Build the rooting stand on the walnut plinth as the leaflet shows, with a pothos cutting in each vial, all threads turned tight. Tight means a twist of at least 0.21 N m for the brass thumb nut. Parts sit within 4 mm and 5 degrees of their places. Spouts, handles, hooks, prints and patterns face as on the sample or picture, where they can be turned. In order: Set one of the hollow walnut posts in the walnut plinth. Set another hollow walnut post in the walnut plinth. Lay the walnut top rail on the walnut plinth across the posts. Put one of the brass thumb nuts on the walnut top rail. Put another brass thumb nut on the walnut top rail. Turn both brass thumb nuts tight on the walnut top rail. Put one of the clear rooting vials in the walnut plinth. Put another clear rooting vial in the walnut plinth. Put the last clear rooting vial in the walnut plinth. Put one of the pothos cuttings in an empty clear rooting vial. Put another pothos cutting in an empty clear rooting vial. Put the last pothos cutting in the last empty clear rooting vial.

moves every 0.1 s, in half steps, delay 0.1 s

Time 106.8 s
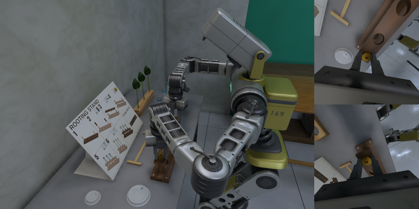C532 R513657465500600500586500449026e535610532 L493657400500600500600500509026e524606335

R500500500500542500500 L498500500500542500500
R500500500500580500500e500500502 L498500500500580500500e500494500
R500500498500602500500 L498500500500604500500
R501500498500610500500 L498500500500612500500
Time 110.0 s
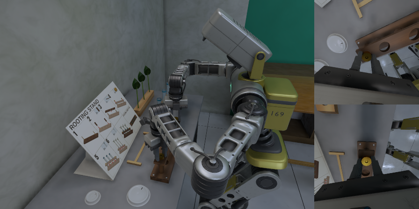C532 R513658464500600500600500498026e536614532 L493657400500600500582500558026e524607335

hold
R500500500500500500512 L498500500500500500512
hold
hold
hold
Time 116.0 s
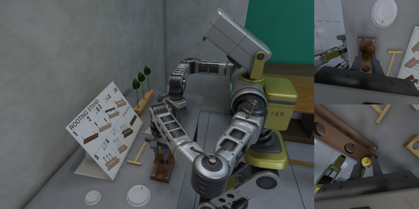C532 R513658465500600501457500590026e536612532 L493658400500600500416500555026e524607335

R497500497498614500500 L498500499500614500500
R497500497498614500500e500502502 L498500499500614500500e500494500
R497500497500616500500e500512498 L496500499500616500500
R499500496500616500500 L500500500500618500500
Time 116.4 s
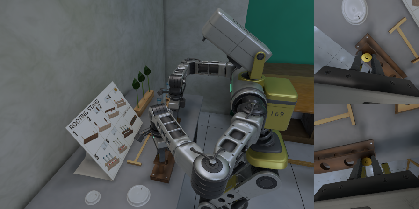C532 R513658465500600500536500593027e536612532 L493658400500600500483500599027e524607335

R499500496498612500500 L502500500500614500500
R499500496498598500500 L500500498500598500500
R499500496500578500500 L500500498500576500500
R498500499500544500500 L500500498500544500500
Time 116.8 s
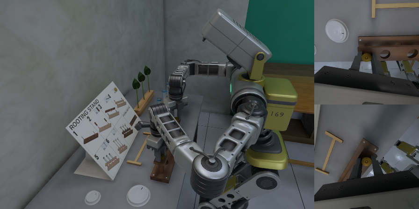C532 R513658465500600500591500542028e536614532 L493658400500600500558500581028e524607335

R498500499500516500511 L500500498500516500511
hold
hold
hold
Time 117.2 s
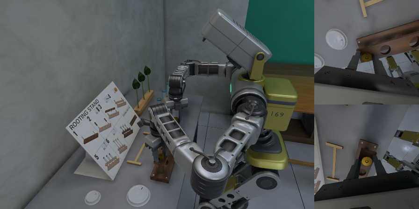C532 R513658464500600500597500523038e535614532 L493658400500600500573500569038e524607335

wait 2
R500494500 L500494500
R500484502 L500486500
R500462502e499458504 L500466500
R499448506500498502500e499442506 L497452497500498500500
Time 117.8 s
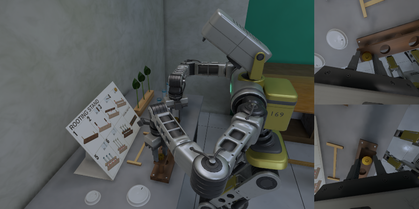C532 R513656464500600500597500523038e535614532 L493656400500600500573500569038e524606335

R494454518505490505500e504452509 L486456491500490500500e500486500
R491474533510480508500e510460516 L474472486500480500500e499488502
R488490544513472511500e516460525 L464488480500470500500e500498500
R487494550513468513510 L459494475500466500510
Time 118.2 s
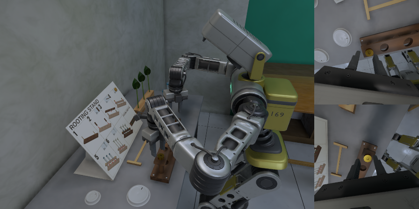C532 R512648468497600504595502530038e536603534 L490648398500600500568500574038e524604335

R486498553516466515500 L456500471500464500500
R484498553516466515500 L452502472498462500500
R484498553516466515500 L452502472498462500500
R486498553516468515500 L454502472500462500500
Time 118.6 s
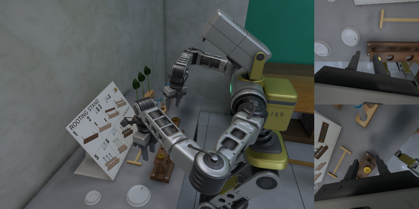C532 R509647479484598512585507553048e541599541 L481647392500600500546500589038e524604335

R485496551516468515500 L454502472500462500500
R483496551516466515500 L454502472500462502500
R483496551516466515500 L455500474500462502500
R485496551516466515500 L455500474500464500500
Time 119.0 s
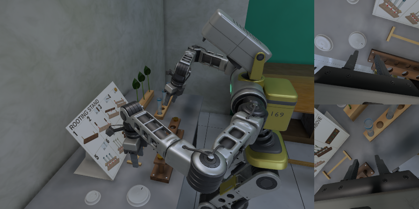C532 R505646490470594517568508573048e547598548 L471648386500600500519500598048e522604337

R485496549516466515500 L454500472498464500500
R483498549516468515500 L454502472498464500500
R485496549514468515500 L460502477500466500500
R486498544513470513500 L466502479500472500500
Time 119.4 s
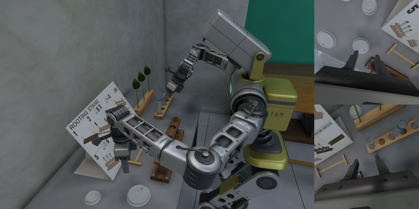C532 R502645501456588519547505588048e555598557 L461648381500600500492500600048e519604339

R482508537511476510500 L478500487500482502500
R478520530508484508500 L488500493500492502500
R480522519505492505500e510506506
R487516507
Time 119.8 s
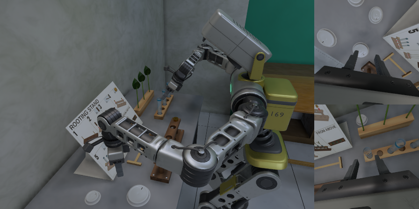C532 R498647509446582517530501595048e563601563 L456648378500600500478500597048e518604341

R494506501
hold
hold
hold
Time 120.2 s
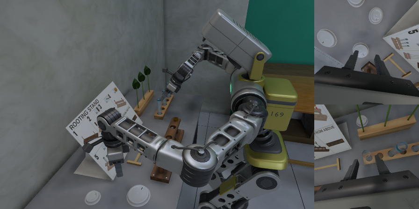C532 R496649510445582517529500596048e563601563 L456648378500600500478500597048e518604341

hold
R498504500
R494510501
R485520506
R478528509
R475534508
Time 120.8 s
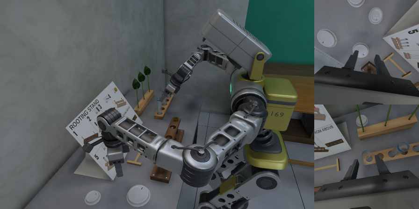C532 R495651510445582517529500596048e563602563 L456648378500600500478500597048e518604341

R477534507
R484524504
R490514502
hold
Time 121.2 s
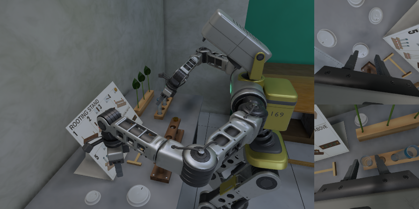C532 R490658512445582517529500596048e561605562 L456648378500600500478500597048e518604341

hold
hold
R500500500500500500475
hold
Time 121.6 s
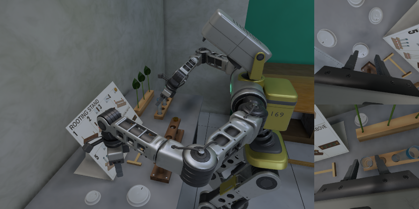C532 R490659512445582517529500596048e561606562 L456648378500600500478500597048e518604341

hold
hold
R500496500
R500490500500500500495
R500472500
